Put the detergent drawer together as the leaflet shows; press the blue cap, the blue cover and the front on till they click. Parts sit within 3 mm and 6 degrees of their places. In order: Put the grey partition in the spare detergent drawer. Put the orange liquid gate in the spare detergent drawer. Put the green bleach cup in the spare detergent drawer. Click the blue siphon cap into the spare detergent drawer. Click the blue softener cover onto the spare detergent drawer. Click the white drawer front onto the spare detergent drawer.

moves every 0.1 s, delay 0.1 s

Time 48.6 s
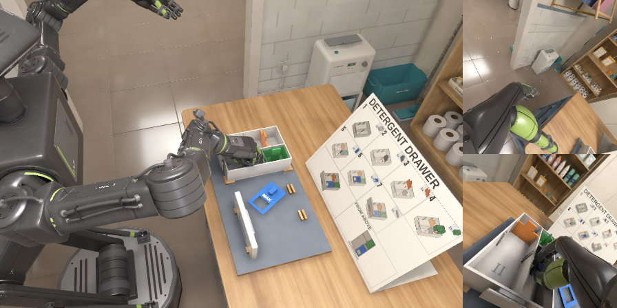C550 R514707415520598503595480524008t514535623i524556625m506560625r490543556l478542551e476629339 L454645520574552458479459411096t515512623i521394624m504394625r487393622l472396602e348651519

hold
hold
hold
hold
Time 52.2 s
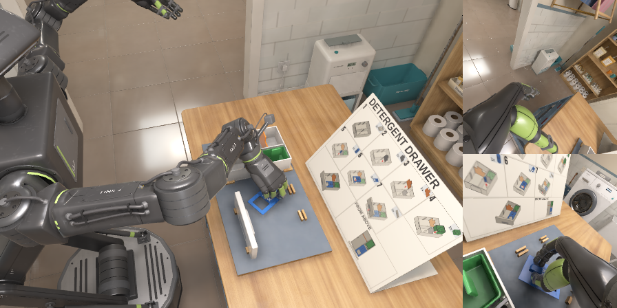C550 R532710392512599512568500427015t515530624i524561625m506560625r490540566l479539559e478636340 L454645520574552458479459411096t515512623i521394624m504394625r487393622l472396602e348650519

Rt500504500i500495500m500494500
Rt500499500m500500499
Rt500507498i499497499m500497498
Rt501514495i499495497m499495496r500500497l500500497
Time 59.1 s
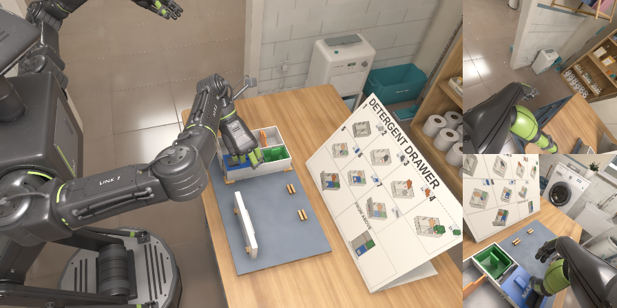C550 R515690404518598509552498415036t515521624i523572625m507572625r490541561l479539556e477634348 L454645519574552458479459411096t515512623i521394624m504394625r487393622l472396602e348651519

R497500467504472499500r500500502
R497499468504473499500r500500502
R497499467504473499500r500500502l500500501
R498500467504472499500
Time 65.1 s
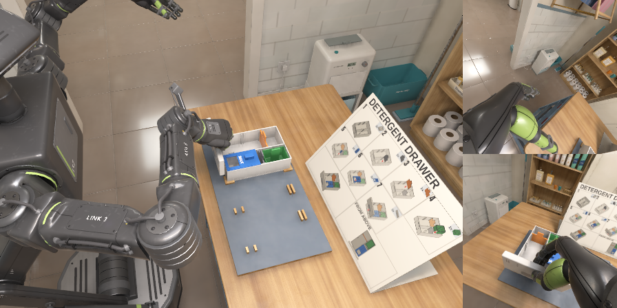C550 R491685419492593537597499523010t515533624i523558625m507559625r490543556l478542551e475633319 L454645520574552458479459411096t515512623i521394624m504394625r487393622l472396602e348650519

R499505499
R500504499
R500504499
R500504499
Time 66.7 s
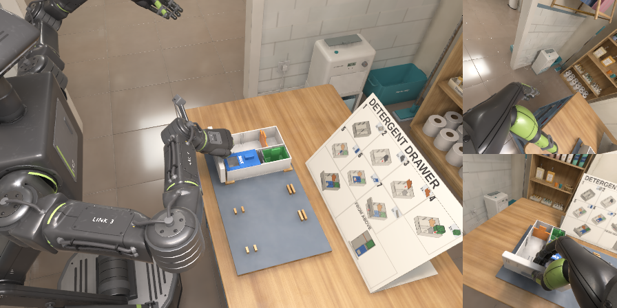C550 R491695419492593537597499523010t515533624i523558625m507559625r490543556l478542551e476639320 L454645520574552458479459411096t515512623i521394624m504394625r487393622l472396602e348650519

R500505499
R499505499
R499504499
R499504499
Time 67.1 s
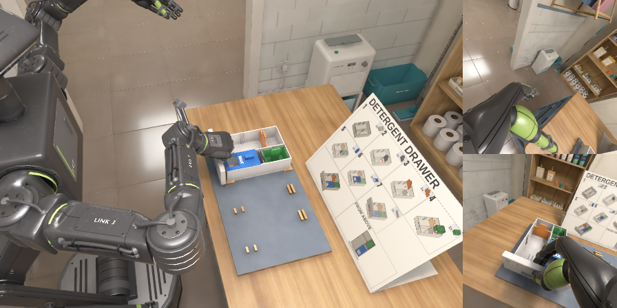C550 R491697419492593537597499523010t515533624i523558625m507559625r490543556l478542551e477641320 L454645520574552458479459411096t515512623i521394624m504394625r487393622l472396602e348650519

R499504499e500498504
R499505498e500499503
R499507499
R499509499
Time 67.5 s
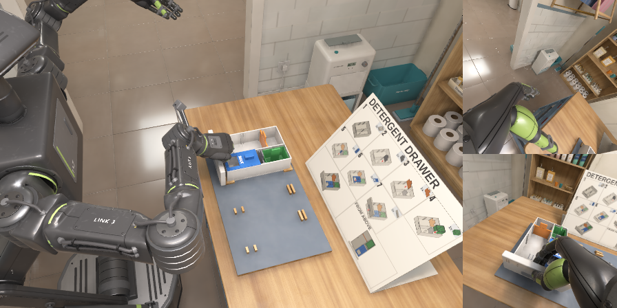C550 R491698419492592537597499523009t515534624i523558625m507558625r490543556l478542551e477641320 L454645519574552458479459411096t515512623i521394624m504394625r487393622l472396602e348651519

R499511498
R500498499
hold
hold
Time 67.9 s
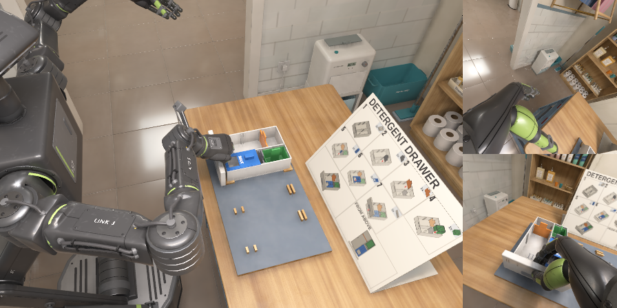C550 R492699419492593537597499523010t516533624i523558625m507559624r490543556l478542551e477641320 L454645519574552458479459411096t515512623i521394624m504394625r487393622l472396602e348651519

hold
hold
hold
R499497499
R499496499
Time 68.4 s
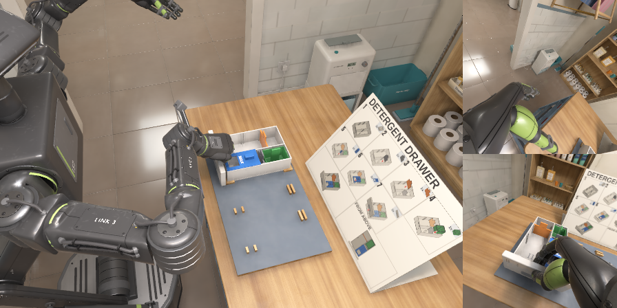C550 R492699419492593537597499523010t515533624i523558625m507558624r490543556l478542551e477641320 L454645520574552458479459411096t515512623i521394624m504394625r487393622l472396602e348651519

R499496499
hold
hold
hold
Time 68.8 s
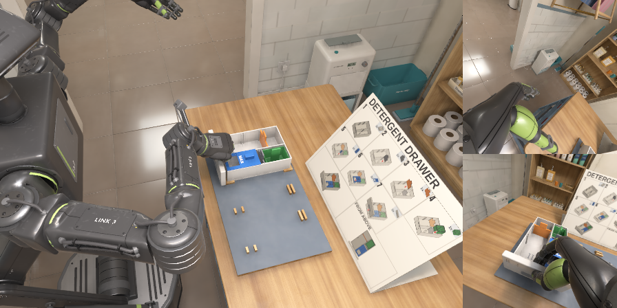C550 R492698419492593537597499523010t515533624i523558625m507558625r490543556l478542551e477641320 L454645520574552458479459411096t515512623i521394624m504394625r487393622l472396602e348651519

R499497499t500508498i500496499m499496499
R499495499t500499500i500499500m500499500
R499493498t500498500i500502500m500502500
R498491498t500496500i500504500m501504500
R499485498t500491500i500512500m500512500r500499502l500499501
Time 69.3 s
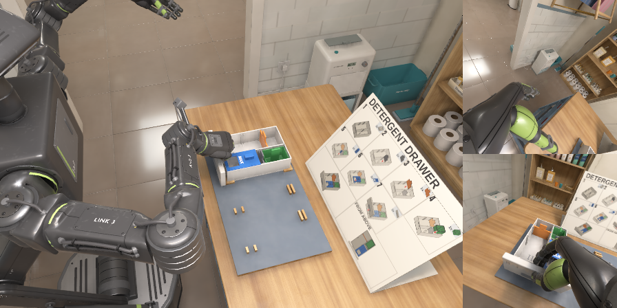C550 R492696419492592537597499523014t515531624i523560625m507560625r490543556l478542551e477640320 L454645520574552458479459411096t515512623i521394624m504394625r487393622l472396602e348651519

R500477498t500488500i500514500m500514500r500497503l501497503
R500468494503499501500t500491500r500498506l500498504e494483489
R499462489507498503500r500499504l501498506
R499465484511496504500r500500503
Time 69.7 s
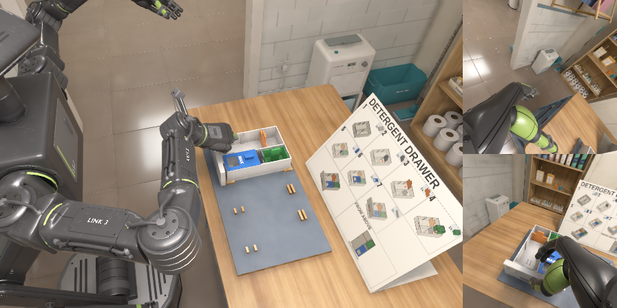C550 R491685418491591540597499524038t515520624i523574625m507574625r490540560l478540554e475635317 L454645520574552458479459411096t515512623i521394624m504394625r487393622l472396602e348651519

R499472480514495505500r500500502l501500504
R499478479516494506500r500500502l500500502
R500482480515494506500r500500502l500500502
R500484481514495506500r500500502
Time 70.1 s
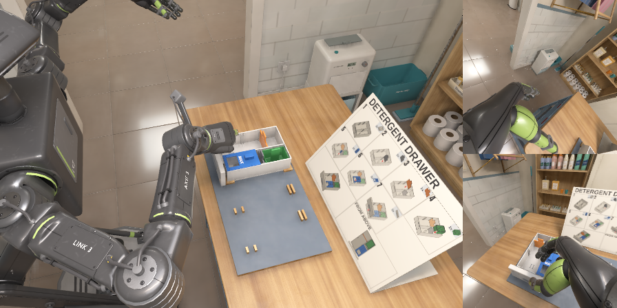C550 R491673410480580557595501532040t515519624i523574625m507575625r490541563l479539558e469637301 L454645519574552458479459411096t515512623i521394624m504394625r487393622l472396602e348651519

R499485482514495505500r500500502
R499488485512496504500r500500502
R499491489508497503500
R499495494
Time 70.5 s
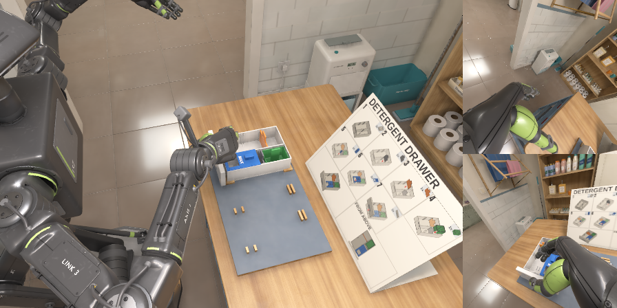C550 R490667404471566569592500538040t515519624i523574625m507575625r490540565l478539559e462642288 L454645519574552458479459411096t515512623i521394624m504394625r487393622l472396602e348651519

R500498497502500500500
R500499499501500500500e499498499
Re500496501
hold
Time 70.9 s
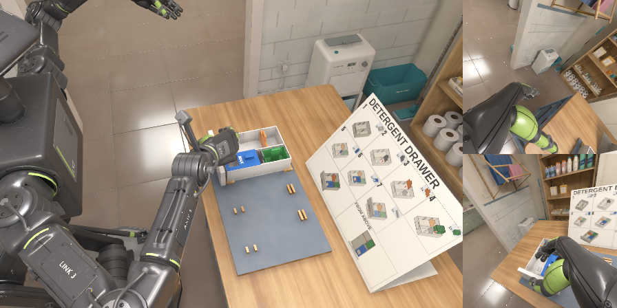C550 R491666403470564571592500539040t515519624i523574625m507575625r490540566l478539559e460642286 L454645520574552458479459411096t515512623i521394624m504394625r487393622l472396602e348651519

hold
R499499499
hold
hold
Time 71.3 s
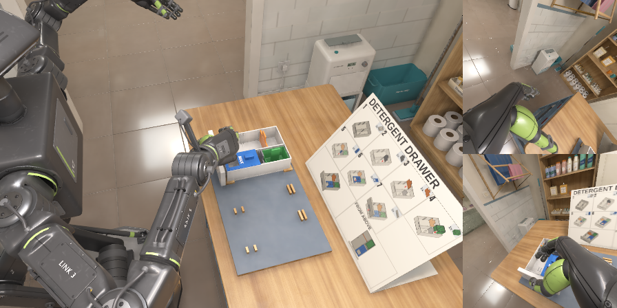C550 R491666403470564571592500539040t515519624i523574625m507575625r490540566l478539559e460642287 L454645520574552458479459411096t515512623i521394624m504394625r487393622l472396602e348651519

hold
hold
hold
hold
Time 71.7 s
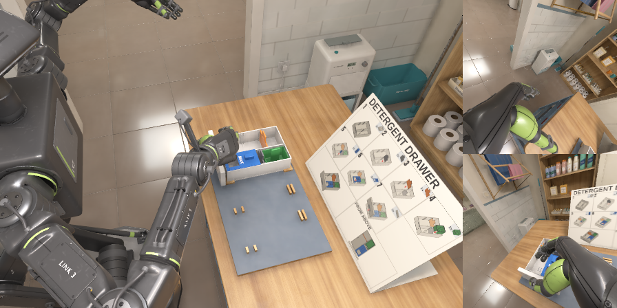C550 R490666403470564571592500539040t515519624i523574625m507575625r490540566l478539559e460642287 L454645520574552458479459411096t515512623i521394624m504394625r487393622l472396602e348651519

done
